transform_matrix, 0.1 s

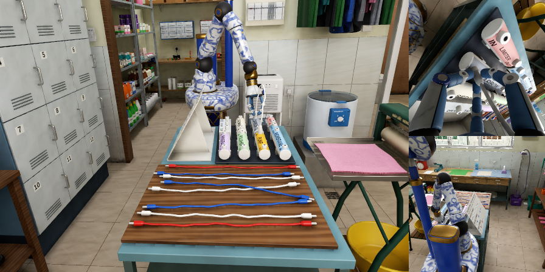R 349 299 891, 37 12 -92, 88 26 39, 16, tips 0 -15 144, 15 8 145, -14 8 145. Base. Camera 1814 174 1345, -92 -10 -37, -9 99 -4
matrix: -0.284 0.883 0.374 0.349 0.959 0.258 0.119 0.299 0.009 0.393 -0.920 0.891; gripper: 0.016; thumb: 0.000 -0.015 0.144; index: 0.015 0.008 0.145; middle: -0.014 0.008 0.145
base: 0.000 0.000 0.000

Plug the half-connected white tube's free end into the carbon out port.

matrix: -0.284 0.882 0.375 0.349 0.959 0.258 0.120 0.299 0.009 0.393 -0.919 0.892; gripper: 0.020; thumb: 0.000 -0.016 0.145; index: 0.016 0.009 0.146; middle: -0.016 0.010 0.145
